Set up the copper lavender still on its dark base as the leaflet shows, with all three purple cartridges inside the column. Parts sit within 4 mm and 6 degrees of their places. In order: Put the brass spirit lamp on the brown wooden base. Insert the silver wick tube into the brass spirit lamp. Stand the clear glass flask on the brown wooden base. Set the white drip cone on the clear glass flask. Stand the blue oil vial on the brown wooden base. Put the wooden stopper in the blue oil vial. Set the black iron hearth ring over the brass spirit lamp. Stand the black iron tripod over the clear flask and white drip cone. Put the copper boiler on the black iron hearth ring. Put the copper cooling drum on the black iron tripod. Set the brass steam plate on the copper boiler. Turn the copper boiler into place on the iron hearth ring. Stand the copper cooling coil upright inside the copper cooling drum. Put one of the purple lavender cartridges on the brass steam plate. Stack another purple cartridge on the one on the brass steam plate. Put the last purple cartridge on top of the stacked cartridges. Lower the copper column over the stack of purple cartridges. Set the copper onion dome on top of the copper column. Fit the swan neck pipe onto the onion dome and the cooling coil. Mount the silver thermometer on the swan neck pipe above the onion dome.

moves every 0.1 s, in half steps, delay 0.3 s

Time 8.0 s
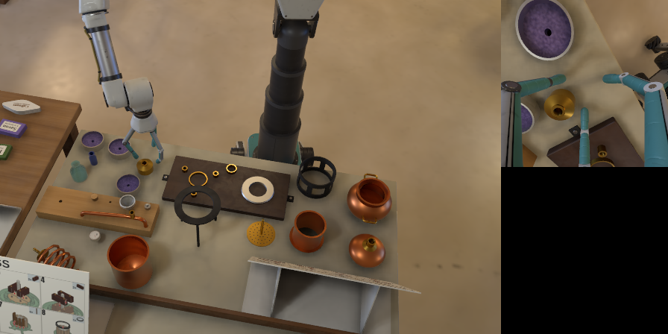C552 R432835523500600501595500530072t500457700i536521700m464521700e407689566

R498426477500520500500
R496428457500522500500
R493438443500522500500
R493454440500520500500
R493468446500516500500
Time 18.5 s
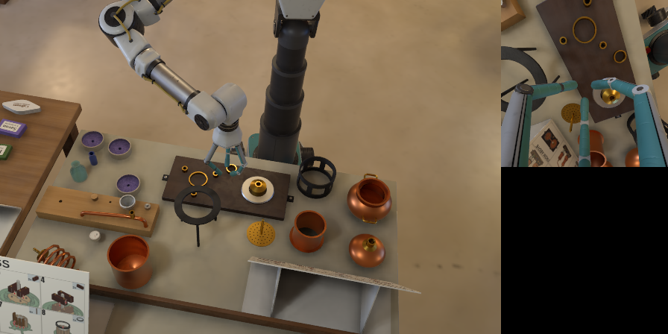C552 R497799481500600500589500546027t500479699i518510698m483510698e426708531

R358486460499488501500e466454537
R357496462499488501500e474466533
R360514462499488501500e482478525
R367536463499488501500
R386556470499488501500
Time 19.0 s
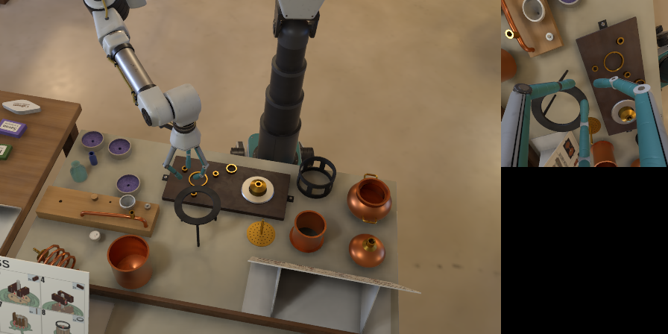C552 R466794472500600501584500554037t500475700i522512699m479512700e416696542

R413574478499488501500
R444578487499490501500
R468572492499492501500
R484554498
hold
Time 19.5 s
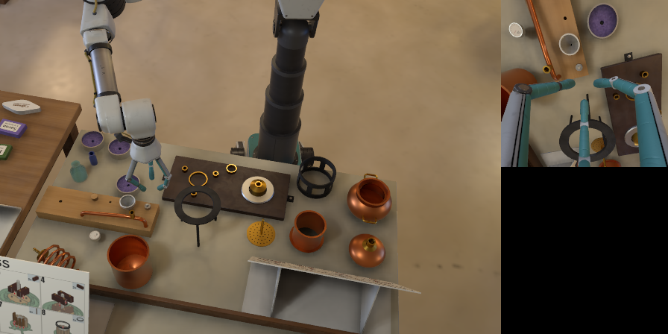C552 R442804465500600501579499561037t500475700i522512699m479512700e416698543

R499512501
hold
hold
hold
hold
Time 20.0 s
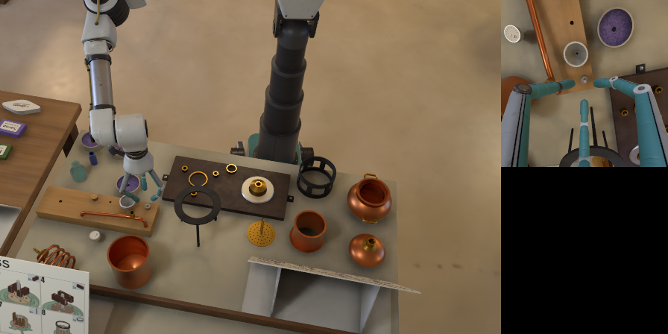C552 R439812464500600500578500563037t500475700i522512699m479512700e417701542

R503516503
R503536503
R503560503
R503570503
R500566503
R501556504
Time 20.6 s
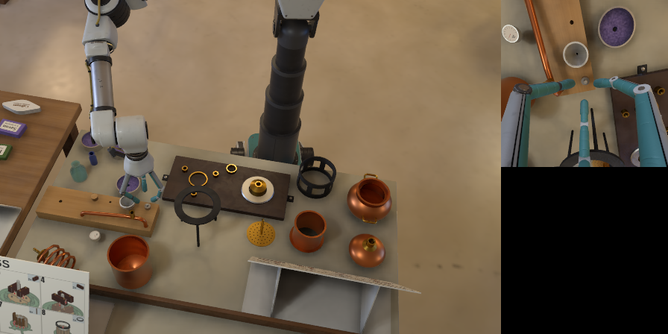C552 R439816464500600500578500563037t500475700i522512699m479512700e419703541

R501534501
hold
R501504501
hold
hold
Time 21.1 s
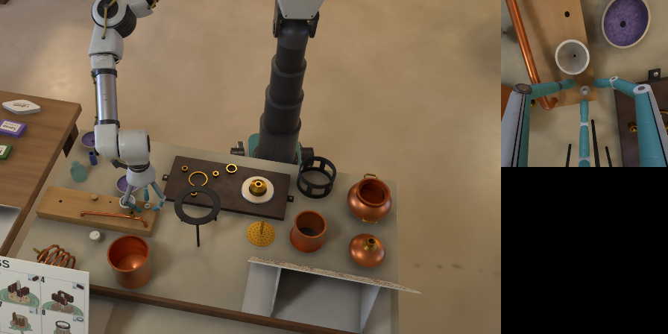C552 R439828464500600500578500563037t500475700i522512699m479512700e422709539

Rt500504500i497499500m502499500
Rt500506500i496498500m504498500
Ri496498500
Rt500506500i496498500m504498500
Rt500506500i496498500m504498500
Rt500506500i496498500m504498500
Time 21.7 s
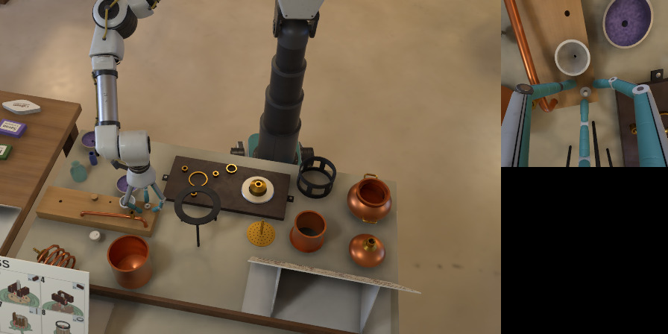C552 R439828464500600500578500563030t500479700i519511699m481511699e422709539

Rt500506500i496498500m504498500
Rt500506500i496498500m504498500
Rt500506500i500499500m504497500
Rt500503498i496498498m504498498
Rt500507497i490494496m509495496
